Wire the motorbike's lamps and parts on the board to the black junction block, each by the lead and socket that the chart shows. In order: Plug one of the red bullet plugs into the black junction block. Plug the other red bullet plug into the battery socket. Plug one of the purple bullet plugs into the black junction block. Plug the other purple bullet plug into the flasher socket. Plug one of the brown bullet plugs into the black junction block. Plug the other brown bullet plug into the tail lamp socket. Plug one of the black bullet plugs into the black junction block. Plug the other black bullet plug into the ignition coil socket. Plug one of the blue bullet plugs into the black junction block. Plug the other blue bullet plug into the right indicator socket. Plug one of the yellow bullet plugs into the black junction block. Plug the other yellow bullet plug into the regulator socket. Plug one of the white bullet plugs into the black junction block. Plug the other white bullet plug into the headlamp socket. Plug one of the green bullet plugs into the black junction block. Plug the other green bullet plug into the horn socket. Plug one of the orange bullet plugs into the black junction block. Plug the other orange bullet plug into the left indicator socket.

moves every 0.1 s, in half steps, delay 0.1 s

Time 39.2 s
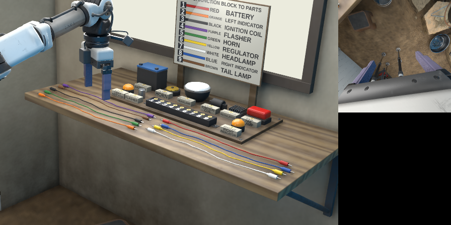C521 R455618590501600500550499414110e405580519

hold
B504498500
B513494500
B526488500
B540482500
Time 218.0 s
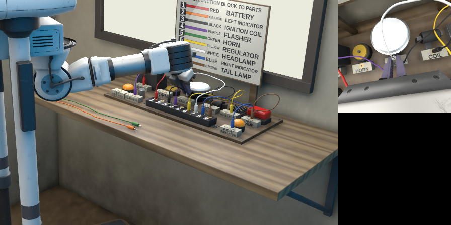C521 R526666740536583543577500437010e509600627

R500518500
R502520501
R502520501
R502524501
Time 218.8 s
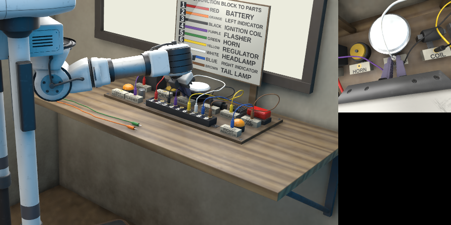C521 R526669740536582544577500437010e509602627

R500504500
R500500500
R500496500
hold
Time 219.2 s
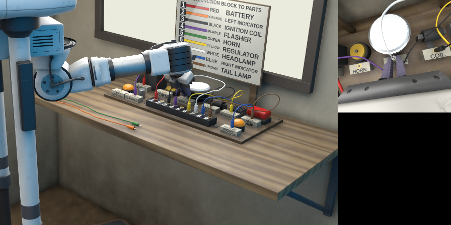C521 R526669740536583543577500437010e509601627

hold
R500496500501500498513
hold
hold
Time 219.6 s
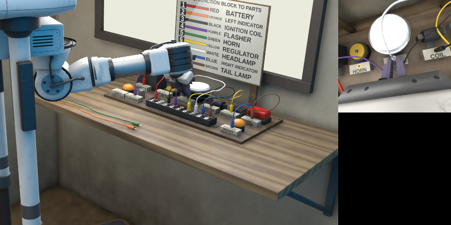C521 R526669740536583543577499437010e509601628

hold
hold
R501502498
R499498496
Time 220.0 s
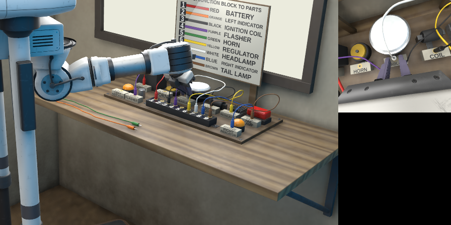C521 R526668740536583543577499437023e509601627

R492486491499500502500
R486466485497498503500
R480442477494492504500e499462477
R481420473492486506500e497450472
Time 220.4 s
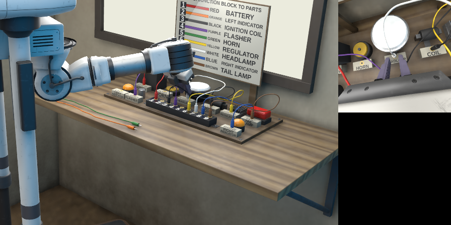C521 R524664738535584543578499438023e509599626

R485406476486480510500e494452481
R487404481479474514505e491462495
R483418480476472515500e491470503
R476438471477470513500
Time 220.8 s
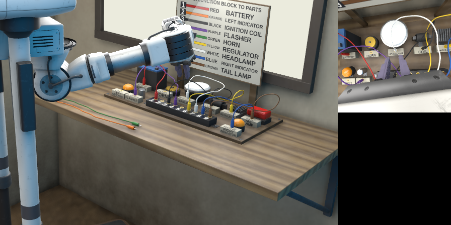C521 R521645733522590537587499450023e508590622

R468464462475472511500
R464482455474472510500
R461492452474472508500
R462496450474470508500e497488497
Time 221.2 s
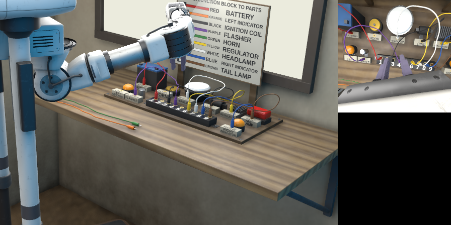C521 R514638725509597524595499468028e507587622

R462496450473470506500
R461496452473472506500
R459494451473472504500
R462496450472472501500
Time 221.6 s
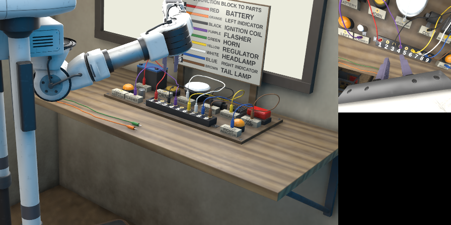C521 R506637715501600507599500488028e506584621

R459496451472472501500e491482510
R461496452473472500500e490480511
R461494452472472497500e491482510
R461496452472472497500e490482511
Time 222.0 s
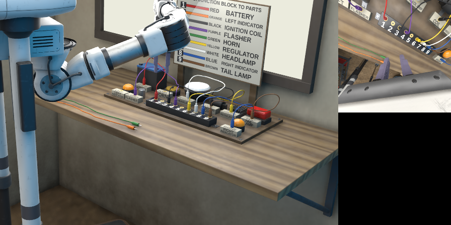C521 R498636705502599489600499509028e505581622

R462500456472472495500
R465504459475470494500
R466510462475470494500
R469518465473472491500
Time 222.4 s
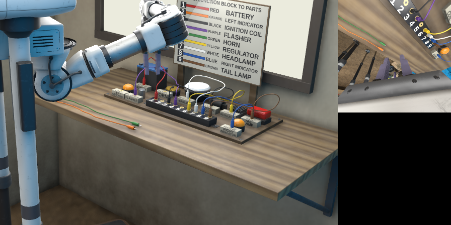C521 R491636696510595472596499529028e503578625

R474524470474472489500
R478532476474472489500e487498534
R481542481477472488500
R483548486477472486500
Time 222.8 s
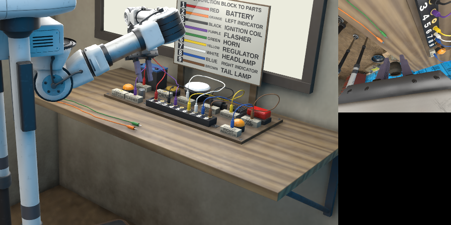C521 R485642690523588458588500548028e501578630

R485556489478472484500
R489560490478472484500
R489566490480472483500e486526550
R487568489480472483500e478518554
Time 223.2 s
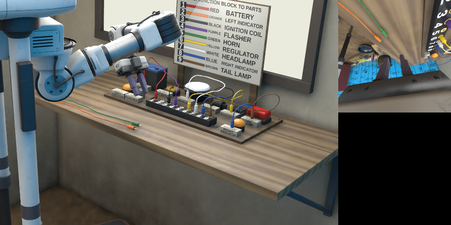C521 R483653688541577451577500564028e499582640

R483572488482474484500e466504558
R485568487486476485500e468508553
R489554488491482489500e482516536
R492536491494490492500e493520523
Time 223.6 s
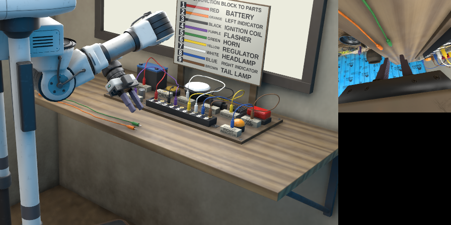C521 R480667686558565452564500577028e493584651

R495518496
R498506499500498500500
hold
hold
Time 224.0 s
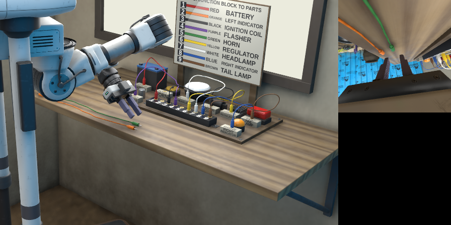C521 R479671685561563453561500579028e492587654

R500510500500500500491
R500522500
R500528500
R499528502
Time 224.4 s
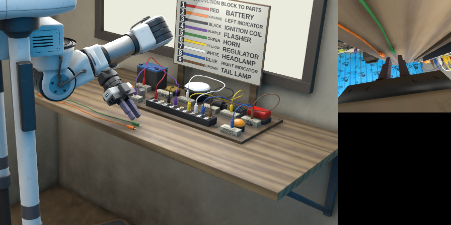C521 R479674685561563453561500579019e492589654

R500524500
R500518500
R500510500
hold
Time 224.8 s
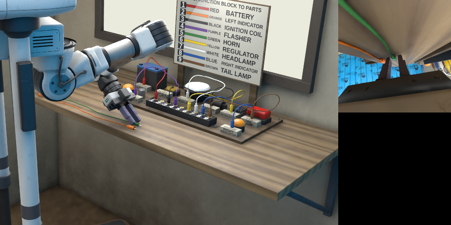C521 R479678685561563453561500579019e493592656

R500502500
R500500500500500500481
hold
R500500500
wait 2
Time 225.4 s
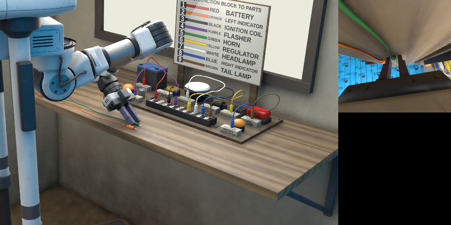C521 R479678685561563453561500579012e492593656

hold
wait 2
R502488501501504503500
R502476501504508506500e506476483
R504458501511516512500
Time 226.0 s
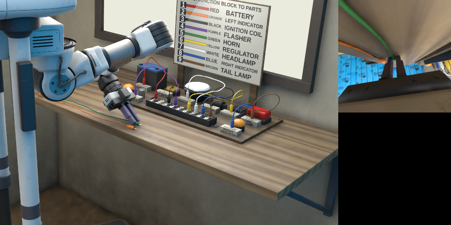C521 R479677685560564452563500578010e493593655

R506446500514520515500
R511446497517524518500
R517452493517526518500
R520458490520528517500
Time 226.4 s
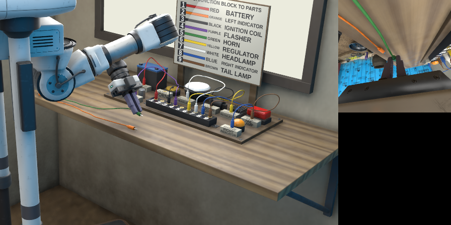C521 R481667685545575452573500568010e497585646

R522460490522530518500e524472426
R522464490524530516500
R525466493524528516500
R527470496523528514500
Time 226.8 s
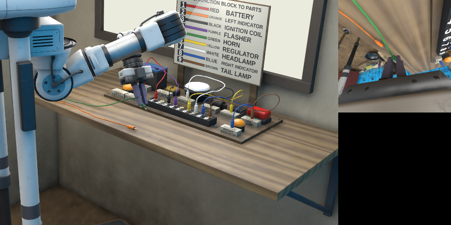C521 R485659683526587458586499552010e502580631

R527474502523528512500
R527480509526528511500e522524440
R527486513526528511500e525536443
R530492516527528509500
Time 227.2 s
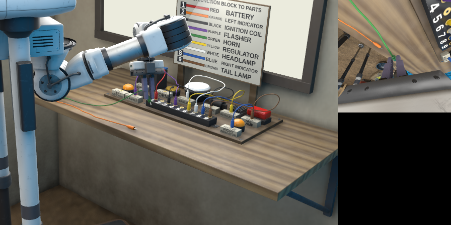C521 R490654684511595470594499534010e506581618

R529494522527528507500
R527498526527528507500
R529498526528528505500
R531502527528528503500
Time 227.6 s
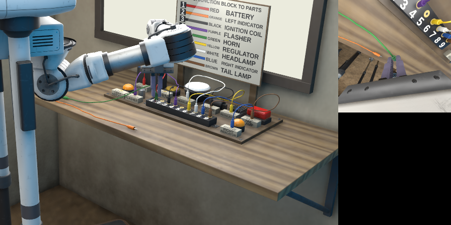C521 R496653688502599487599500514010e509586609

R529500526529528501500
R527500526527528500500
R528500524528528499500e500506466
R525500525528528497500
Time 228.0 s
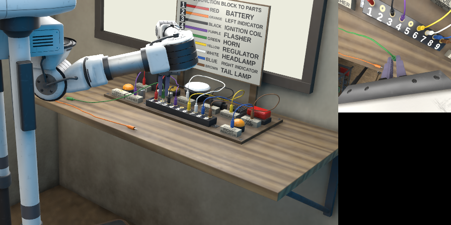C521 R502653693501600506600500495010e510590601

R526500523528528497500
R526500523527528494500
R526502523527528494500
R524502524528528492500
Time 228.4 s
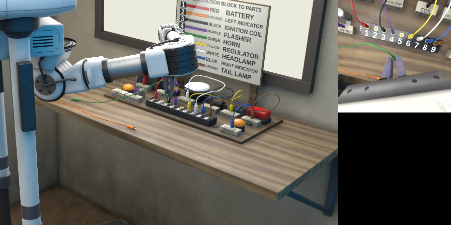C521 R508653698507597525597499475010e510592595

R524502524526528490500
R524502524525528489500
R524502524525528487500
R524504524525528487500
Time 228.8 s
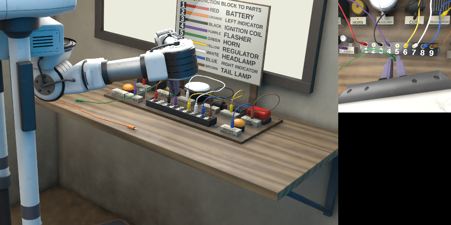C521 R513653703520590539590499456010e511593591

R522506524524528485500e502506507
R523516526521526486500e505510512
R520526528519522487500
R518534523
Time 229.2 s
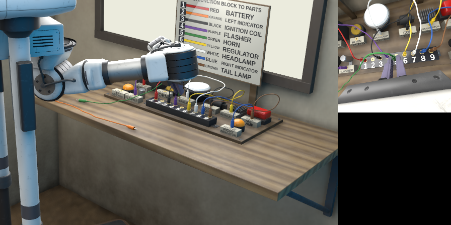C521 R517656708537580548580499440010e511595593

R512534516
R508524507501502498500
hold
hold
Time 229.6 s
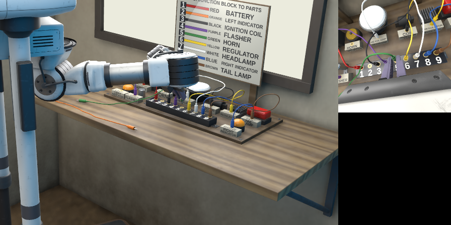C521 R520661711541577549577499437010e512600596

hold
R498502499
R498506499
R498510499503500499500
R500512500
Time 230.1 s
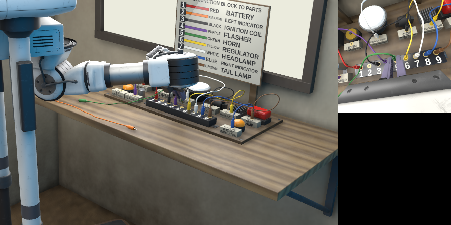C521 R520662711541577549577499437010e512601596

R500512500
R500512500
R500512500
R500512500
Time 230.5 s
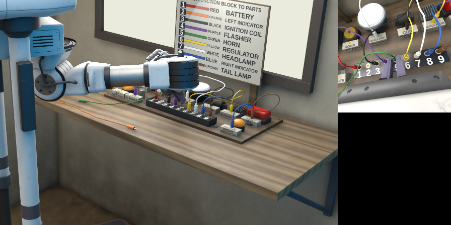C521 R519664711541576550577500437010e513603596

R500514500e500500500
R500516500
R500518500
R500516500
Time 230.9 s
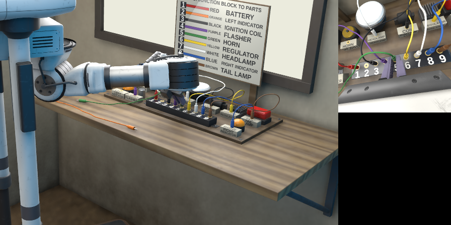C521 R520666711542576550577499437010e513604596

R500520500
R500524500
R500526500
hold
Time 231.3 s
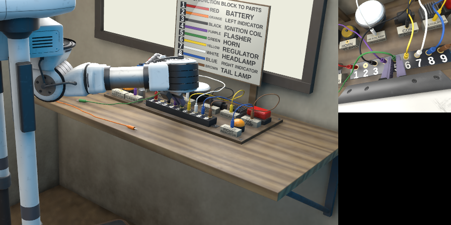C521 R519667711542575551577499437010e513605596

R500514500
R500510500
R500504500
R500500500
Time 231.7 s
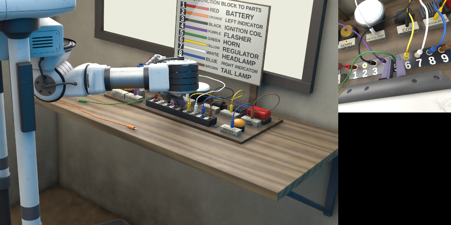C521 R520668711542575551577499437010e513605596

R500496500
hold
hold
R498496499500500500513
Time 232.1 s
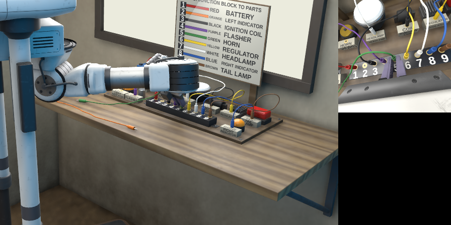C521 R520668711541576550577500437010e513605596

hold
hold
hold
hold
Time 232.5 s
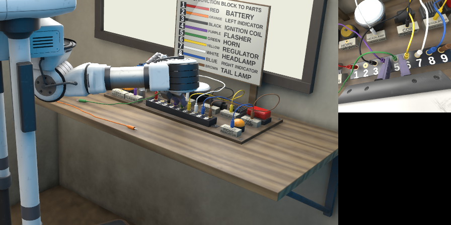C521 R519667711541576550577500437023e513604596

hold
R499496497
R491484489
R479470481497502503500
R461458472491506508500e494458500
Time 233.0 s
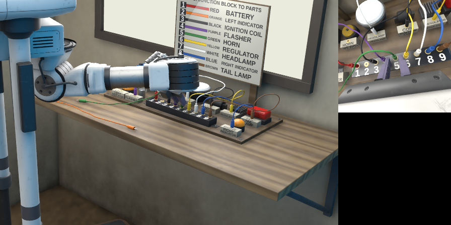C521 R518665710541576550577500437023e513604595

R445452476486512512500e493444517
R432460484479518519500e493448540
R425472492476520524500e494462559
R423474496475522525500e494470565
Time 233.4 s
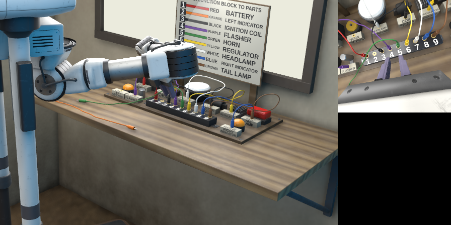C521 R507657705537585537571500430023e511595597

R423474496477522526500e492478563
R423474498478522529500e491482560
R425478499478522529500
R425480503478522529500
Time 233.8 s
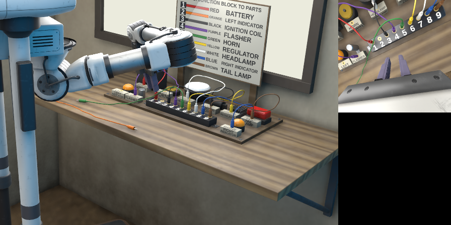C521 R491652705524595518559501419023e510590610

R428484508480522529506
R430490515482522530500
R431496520484522530500
R431502526486522531500e491520554
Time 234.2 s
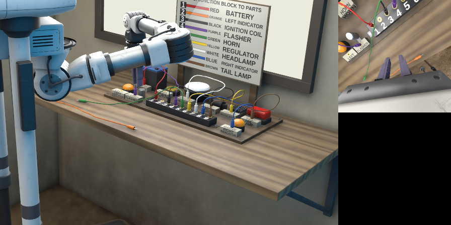C521 R477649707505600503546500411023e508590621

R433506533487522534500e489524553
R435510538487522534500
R436514540490522532500
R436514540491522533500
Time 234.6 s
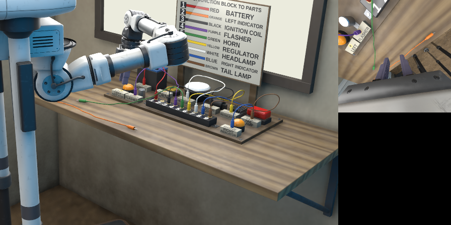C521 R463650714482598494531500405029e506595632

R436514540493522534500
R438514541493522534500e491544533
R438516541495522534500e490542530
R438516541495522534500
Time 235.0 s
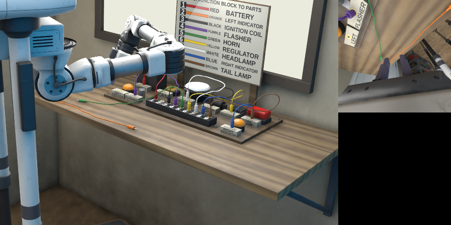C521 R450653722459591494516501401029e504604641

R438516541497524535500
R438514541499524535500
R439516539502522534500
R439522539502522534500
